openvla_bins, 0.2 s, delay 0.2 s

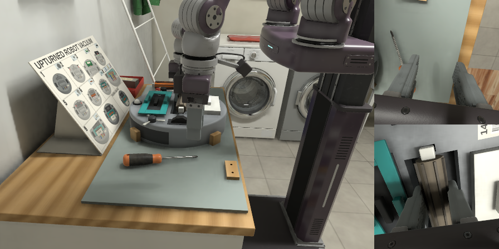R -14 -94 915, -3 89 46, 100 5 -3, 34. L 18 5 570, -3 89 46, -14 45 -88, 52. Base. Camera 436, 3 -89 -46

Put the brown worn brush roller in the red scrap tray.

110 103 154 124 159 148 66 128 128 128 128 128 128 140 128 128 128
